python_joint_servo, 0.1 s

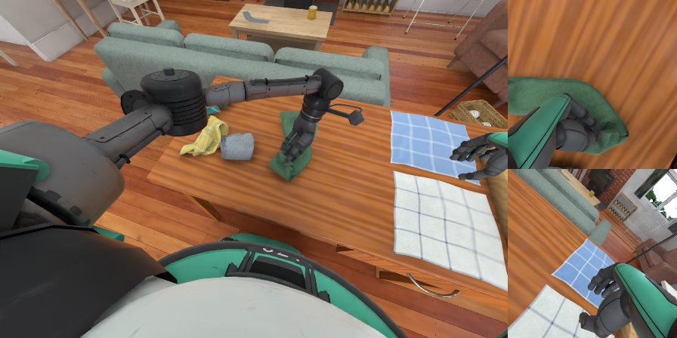R joints -22 66 28 119 59 -62 18, 445 -414 895, 1 0 -100, 100 0 1, 40, tips 15 19 124, 21 74 125, 4 74 125, -12 75 121, -28 77 109. L joints 78 6 -88 64 82 -98 29, 418 -6 816, -71 42 -57, -49 29 82, 0, tips 16 -40 125, 21 -53 126, 4 -48 125, -13 -47 121, -28 -49 109. Torso joints 244. Base. Head 15 55. Camera 121 18 1277, 45 15 -88, 26 -97 -3
right.servo_j([-0.376, 1.148, 0.491, 2.081, 1.028, -1.081, 0.323])
right.gripper.move(0.040)
right.move_thumb(0.015, 0.019, 0.124)
right.move_index(0.021, 0.074, 0.125)
right.move_middle(0.004, 0.074, 0.125)
right.move_ring(-0.012, 0.075, 0.121)
right.move_little(-0.028, 0.077, 0.109)
left.servo_j([1.366, 0.099, -1.536, 1.124, 1.427, -1.709, 0.506])
left.gripper.move(0.000)
left.move_thumb(0.016, -0.040, 0.125)
left.move_index(0.021, -0.053, 0.126)
left.move_middle(0.004, -0.048, 0.125)
left.move_ring(-0.013, -0.047, 0.121)
left.move_little(-0.028, -0.049, 0.109)
torso.move(0.244)
base.move(0.000, 0.000, 0.000)
head.move(0.261, 0.961)

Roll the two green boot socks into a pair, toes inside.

right.servo_j([-0.376, 1.148, 0.491, 2.084, 1.027, -1.083, 0.324])
right.gripper.move(0.039)
right.move_little(-0.028, 0.076, 0.109)
left.servo_j([1.365, 0.171, -1.530, 1.258, 1.378, -1.640, 0.563])
left.move_thumb(0.019, -0.070, 0.111)
left.move_index(0.019, -0.035, 0.118)
left.move_middle(0.004, -0.044, 0.122)
left.move_ring(-0.013, -0.049, 0.122)
left.move_little(-0.028, -0.051, 0.110)
